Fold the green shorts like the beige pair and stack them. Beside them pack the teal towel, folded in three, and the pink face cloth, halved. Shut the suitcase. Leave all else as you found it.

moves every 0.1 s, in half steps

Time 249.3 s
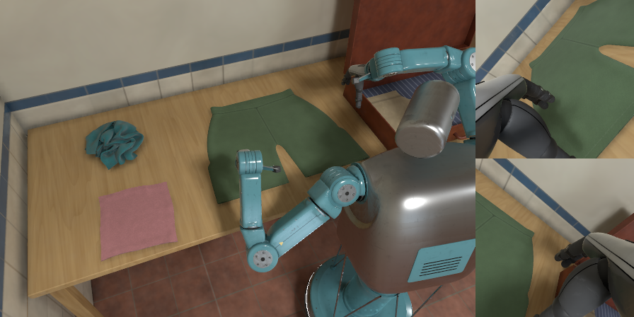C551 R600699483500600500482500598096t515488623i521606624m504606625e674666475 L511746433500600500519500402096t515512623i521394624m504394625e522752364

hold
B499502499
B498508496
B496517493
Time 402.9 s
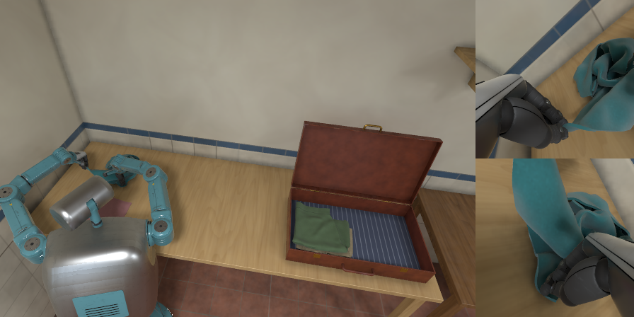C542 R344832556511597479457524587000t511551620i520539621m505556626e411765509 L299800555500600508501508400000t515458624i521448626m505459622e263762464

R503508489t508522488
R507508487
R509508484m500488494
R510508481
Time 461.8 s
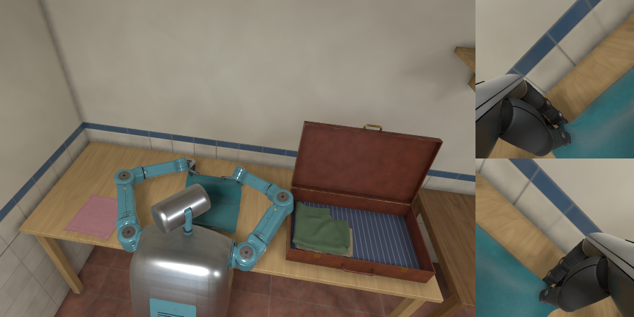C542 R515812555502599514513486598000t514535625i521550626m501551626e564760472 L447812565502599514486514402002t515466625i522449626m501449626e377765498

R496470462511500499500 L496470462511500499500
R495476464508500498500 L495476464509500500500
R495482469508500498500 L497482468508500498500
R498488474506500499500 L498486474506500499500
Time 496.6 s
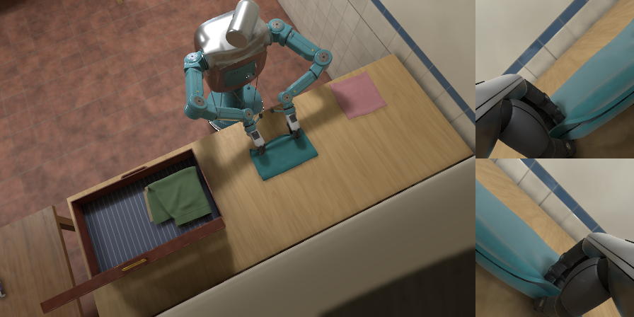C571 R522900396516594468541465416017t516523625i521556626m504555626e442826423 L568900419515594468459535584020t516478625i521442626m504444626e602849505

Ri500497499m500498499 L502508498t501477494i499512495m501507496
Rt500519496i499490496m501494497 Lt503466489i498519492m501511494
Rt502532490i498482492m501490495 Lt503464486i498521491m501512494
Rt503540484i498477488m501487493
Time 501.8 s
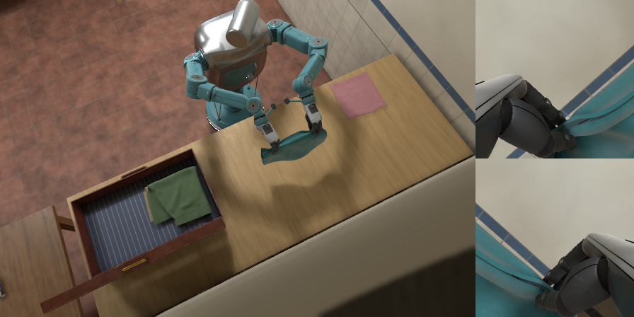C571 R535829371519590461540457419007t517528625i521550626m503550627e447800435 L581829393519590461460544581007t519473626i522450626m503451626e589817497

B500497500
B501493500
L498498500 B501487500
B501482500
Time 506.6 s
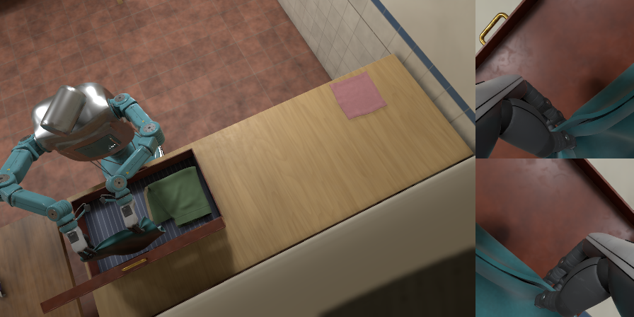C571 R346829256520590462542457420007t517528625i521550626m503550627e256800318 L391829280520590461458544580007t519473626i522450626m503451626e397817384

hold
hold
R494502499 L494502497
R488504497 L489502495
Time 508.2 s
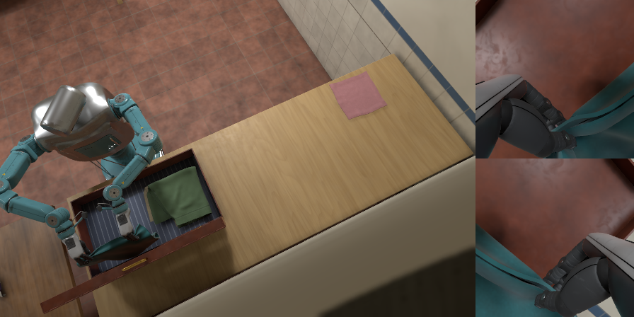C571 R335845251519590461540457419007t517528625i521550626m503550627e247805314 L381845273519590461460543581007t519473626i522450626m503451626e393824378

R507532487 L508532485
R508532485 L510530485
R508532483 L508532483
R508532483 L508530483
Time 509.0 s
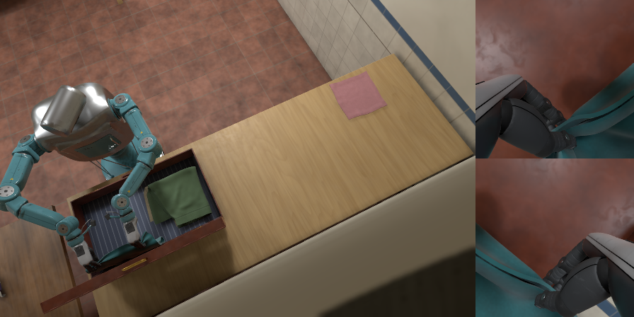C571 R339858245519590461540457419007t517528625i521550626m503550627e252814310 L385858267519590461460543581007t519473626i522450626m503451626e391831375

R498532504 L496530504
R493532513 L493532513
R490526519 L492526519
R489520523e486496498 L489522523
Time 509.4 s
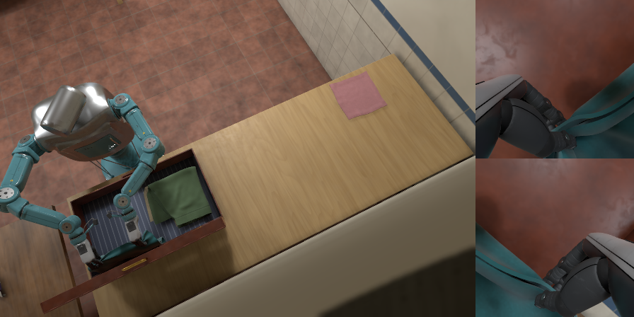C571 R337865247519590461540456419007t517528625i521550626m503550627e251816309 L383865270519590461460544581007t519473626i522450626m503451626e394835376

R487516523 L489516523
R488510521 L490512521
R490508517 L490508517
R495504513 L493504513e507494507
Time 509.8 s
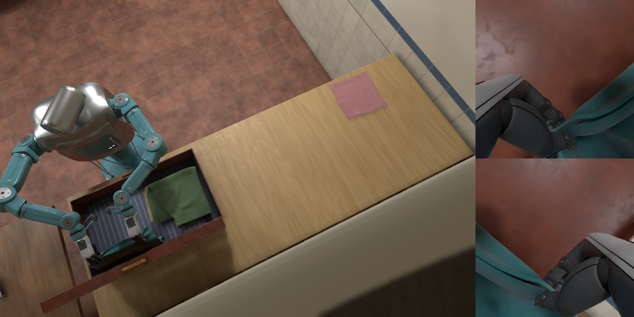C571 R335867251519590461540456419007t517528625i521550626m503550627e248815309 L381867274519590461460544581007t519473626i522450626m503451626e396836378

R497502508 L497502508
hold
hold
hold
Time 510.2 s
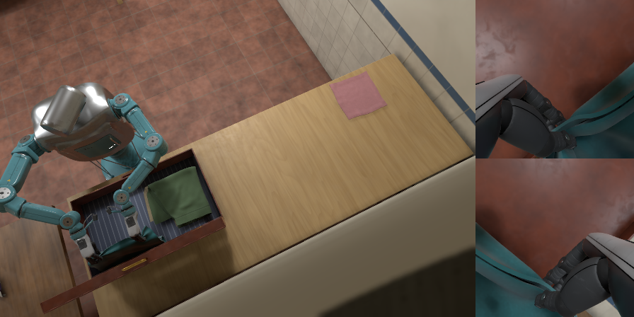C571 R335867252519590461540456419007t517528625i521550626m503550627e247815309 L381867275519590461460543581007t519473626i522450626m503451626e397835378

hold
L500498500
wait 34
R498500504 L497500506
R495502510 L495502510
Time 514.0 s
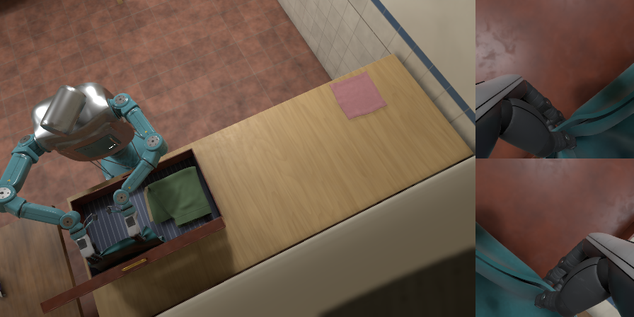C571 R335867252519590461540457419007t517528625i521550626m503550627e247815309 L381867275519590461460543581007t519473626i522450626m503451626e397835379

R490502515 L492502515
R488504519 L490504519
R487506523 L485506523
R485508527 L485510527
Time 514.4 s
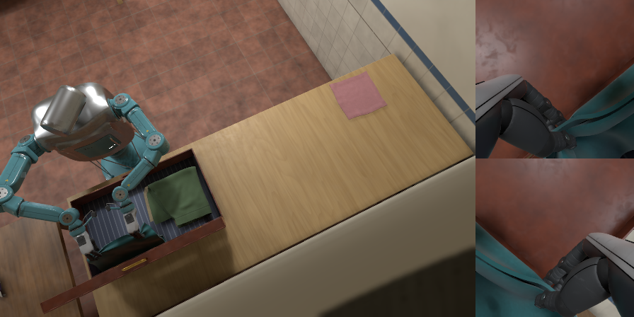C571 R332868256519590461540456419007t517528625i521550626m503550627e244815309 L378868279519590461460543581007t519473626i522450626m503451626e399836380

R485510527 L485512527
R485512527 L485512527
R485516525502500500500 L487516527502500500500
R487518525 L487518525e507500507
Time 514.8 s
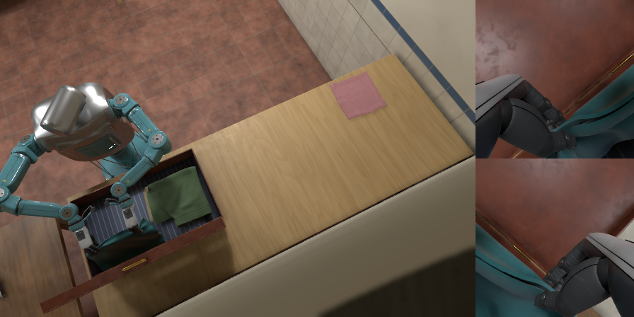C571 R329871262519590461540457419007t517528625i521550626m503550627e241815309 L375871285519590461460543581007t519473626i522450626m503451626e401837382

R487520525502500502500 L487520525502500500500
R487522523502500502500 L487520523502500500500
R487522523504500500500e494498501 L487522523504500500500
R488522521e494502499 L488524521
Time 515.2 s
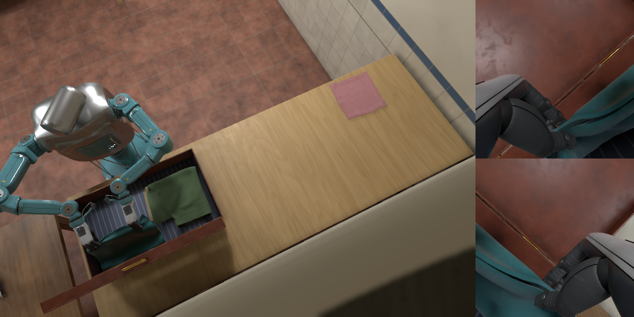C571 R327876267519591463540458418007t517528625i521550626m503550627e239816309 L373875290519591463460542581007t519473626i522450626m503451626e403838383

R490522521502500502500e496506498 L488524519502500502500
R490526519e496508498 L488524519502500502500
R490526519504500502500 L490526519504500502500
R488528517 L490528519
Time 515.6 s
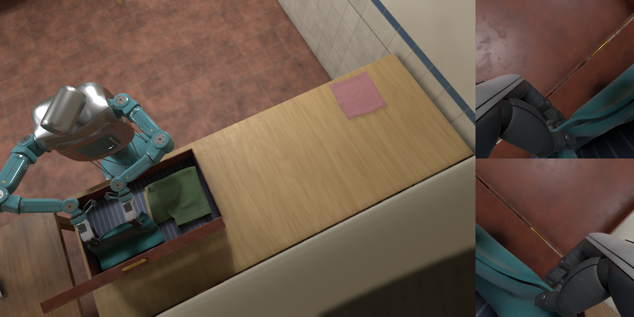C571 R324881271517592464541460418007t517528625i521550625m503550627e238817308 L370881294517592464459540582007t519473626i522450625m503451626e403841384

R490526519 L490526517502500500500
R490526519502500500500 L492526517502500500500
R492528517 L492528517
R492528515504500500500 L490528517502500500500
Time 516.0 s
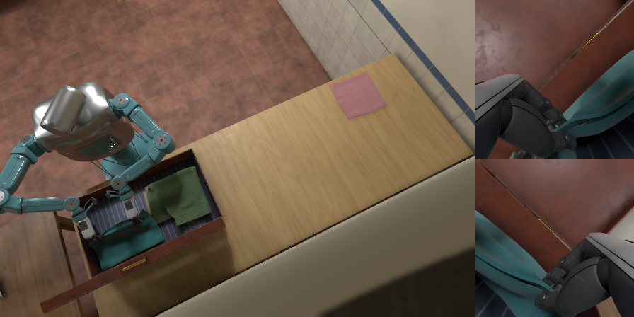C571 R322887275517592465541461417007t517527625i521550625m503550627e237820307 L368887298517592465459539583007t519473626i522450625m503451626e404844385

R492528515504500502500t503542482 L490528515504500502500e500506500
R493528513 L493528513504500502500
R495528511502500502500 L495526511
R495522510 L495522510502500500500
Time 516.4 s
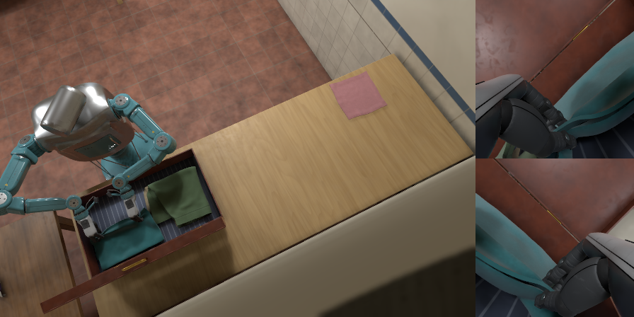C571 R321892278516593467541463417007t517527626i521550625m503549627e238823306 L367892301516593467459537583007t519473626i522450625m503451626e404846385

R495516508504500500500 L497516508502500500500
R497512506 L497512506
R500508502 L500508502502500502500
L500504500
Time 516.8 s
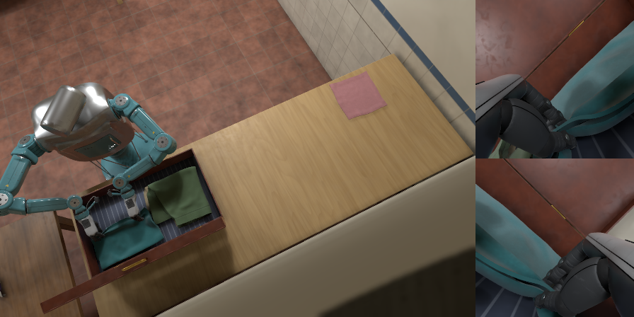C571 R320895280516594469541465416007t517527626i521550625m503549626e238825306 L366895302516593468459535584007t519473626i522450625m503451626e404848385

hold
hold
R500500502t502537485i497481490m502490494 L498500502t500462485i497519491m501509494
R498498504502500502500t500516495i500502499m501510499 L498500504502500500500t498483495i499496500m500490500
R497498506504500502500t498489500i500528502m499533502 L497498506504500500500t496511499i500471502m499467502
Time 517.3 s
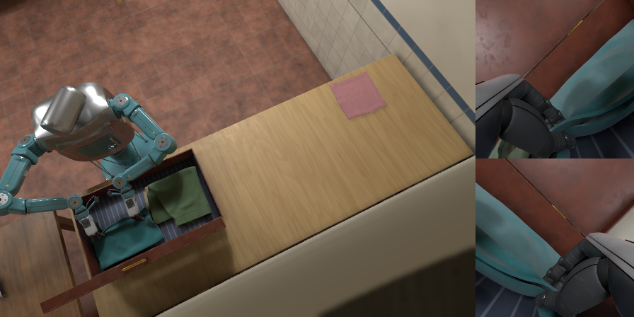C571 R320895280515594469542465416009t517528625i522552626m503552626e238824306 L366895303515594469459535584010t519473626i521448626m502448626e404848385

R497498506t498477499i500531500m500532500 L497498506504500502500t496522499i500468501m500466500
R497500506504500500500t498473499i498527498m502523498 L497498506504500502500t497526498i499474497m503474497
R498500504504500502500t499485499i499517498m502512497 L497498506t499515499i499485497m502488497
R498500504t500496499i500508499m501505498 L497498506502500500500t500504499i500494498m501496499
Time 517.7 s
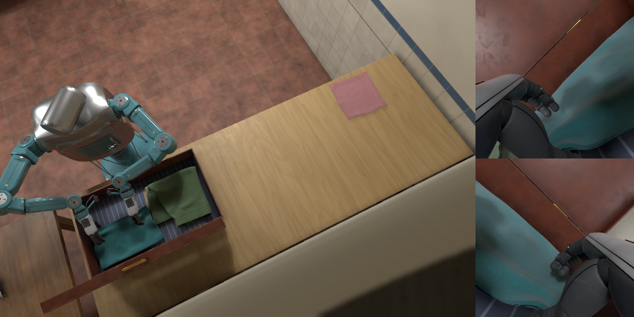C571 R319895281514595472542468415067t515505624i521587625m504586625e237824306 L365895304514595471458532585067t515495624i521413625m504412625e404847385

R497498506502500502500t500501500i500502500m500502500 L497500506504500502500t500499500
R497498506504500502500 L498500504
R497498506 L498498504504500500500
R497500506504500500500 L497498506504500500500
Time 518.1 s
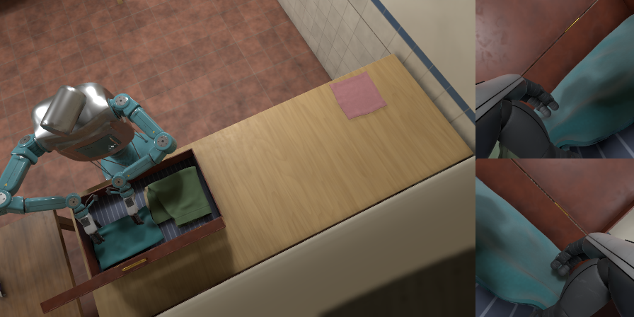C571 R319895283513596474542471414067t515506624i521587625m504587625e237823307 L364895305513596474458529586066t515494624i521413625m504412625e404847385

R497500506504500500500 L497498506504500502500
R497498506504500502500 L497500506
R497498506 L497500506502500502500
R497500506502500502500 L497500506504500502500
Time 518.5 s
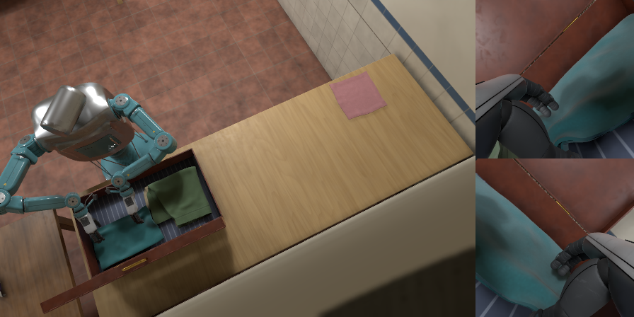C571 R318895284512596476543473414066t515506624i521587625m504587625e237822307 L364895307511596476458527586066t515494624i521413625m504412625e405846386

R498500504504500500500 L497498506
R498498504504500500500 L498498504504500500500
R495498506504500502500 L497498506
R497500506 L497498506502500502500
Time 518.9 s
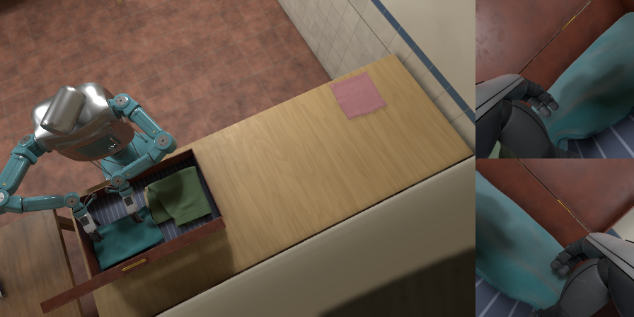C571 R317894285511597478543475413066t515506624i521587625m504587625e236821307 L363894308511597478457525587066t515494624i521413625m504412625e405846386

R497500506502500502500 L499500506504500502500
R497500506504500502500 L498500504
R498498504 L498498504502500500500
R498498502 L498500504502500500500e498490498
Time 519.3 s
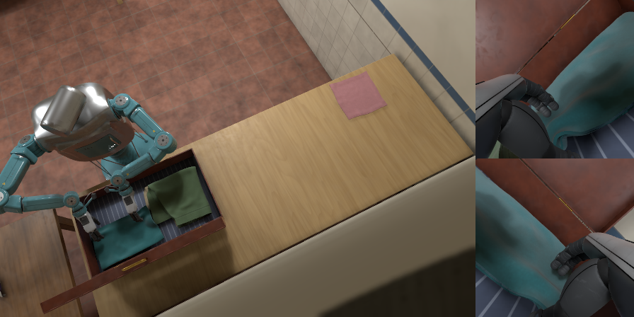C571 R317894286510597480543478413066t515506624i521587625m504587625e236821307 L363894309510597480457522588066t515494624i521413625m504412625e405846386

L500500502
hold
hold
R500492502502500500500 L500492500
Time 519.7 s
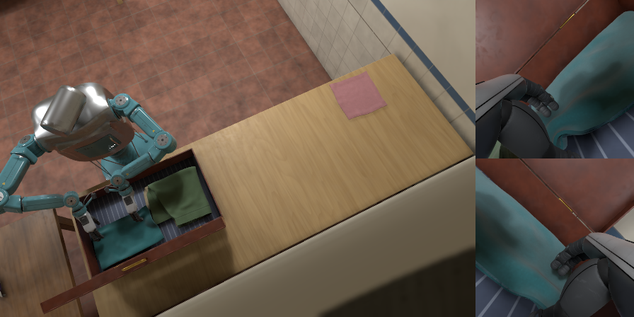C571 R317894286510597480543478413066t515506624i521587625m504587625e236821307 L363894309510598480457522588066t515494624i521413625m504412625e405844386

R500484504e499480506 L500484502502500502500
R500472504502500500500e497476508 L498472504
R497464506504500502500 L497464506502500500500
R495454506504500502500 L497456506504500500500
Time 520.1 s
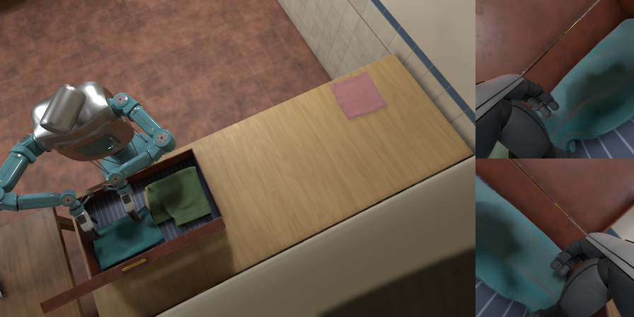C571 R316889287509598482543480412066t515506624i521587625m504587625e235816309 L362889310509598481457521588066t515494624i521413625m504412625e405841386

R497450506506500503500 L497448506506500503500
R497446506506500503500 L497444506506500503500
R497444506506500503500 L497444506506500503500
R497444506506500503500 L495444506506500503500
